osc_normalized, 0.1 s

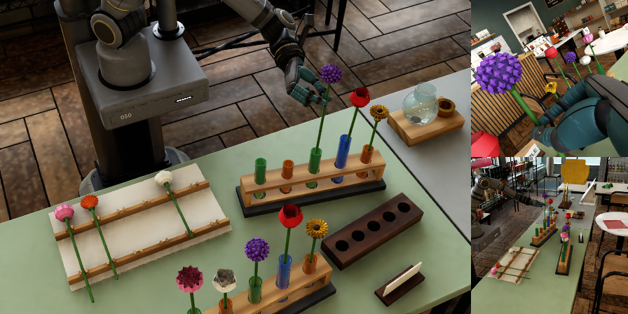R 528 301 293, 84 48 -26, 50 -87 0, 0, tips 13 32 104, 14 46 106, 6 37 57. Base. Camera 1240 -207 1102, -60 26 -75, 40 92 0

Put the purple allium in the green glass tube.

[0.000, 0.004, -0.078, -0.010, -0.004, 0.000, 1.00, 0.000, 0.000, 0.000, 0.000, 0.000, 0.000, 0.000, 0.000, 0.000, 0.000, 0.000, 0.000]
